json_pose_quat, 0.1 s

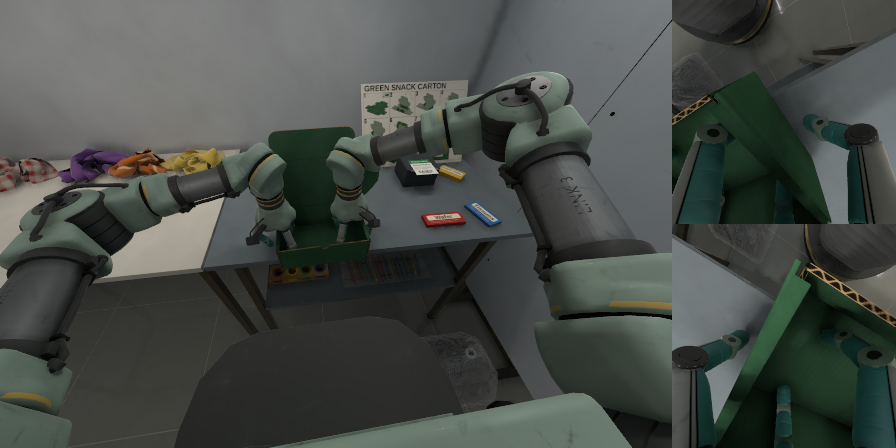R 518 -108 819, 0 -5 -100, 0 100 -5, 89, tips 0 -52 147, 46 26 146, -46 26 147. L 510 79 828, 6 0 -100, -3 100 0, 50, tips 0 33 146, 28 -16 147, -28 -17 146. Base. Head -8 46. Camera 103 -11 1303, 69 -10 -72, -14 -99 0
{"right": {"position": [0.518, -0.108, 0.819], "rotation": [0.001, 0.000, 1.000, -0.027], "gripper": 0.089, "thumb": [0.000, -0.052, 0.147], "index": [0.046, 0.026, 0.146], "middle": [-0.046, 0.026, 0.147]}, "left": {"position": [0.510, 0.079, 0.828], "rotation": [0.028, -0.013, 1.000, -0.002], "gripper": 0.050, "thumb": [0.000, 0.033, 0.146], "index": [0.028, -0.016, 0.147], "middle": [-0.028, -0.017, 0.146]}, "base": [0.000, 0.000, 0.000], "head": [-0.138, 0.804]}

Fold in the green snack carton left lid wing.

{"right": {"position": [0.517, -0.111, 0.807], "rotation": [0.002, 0.000, 0.999, -0.040], "gripper": 0.074, "index": [0.039, 0.026, 0.147], "middle": [-0.040, 0.025, 0.147]}, "left": {"position": [0.509, 0.079, 0.866], "rotation": [0.027, -0.014, 1.000, -0.001], "gripper": 0.049, "middle": [-0.028, -0.016, 0.146]}}
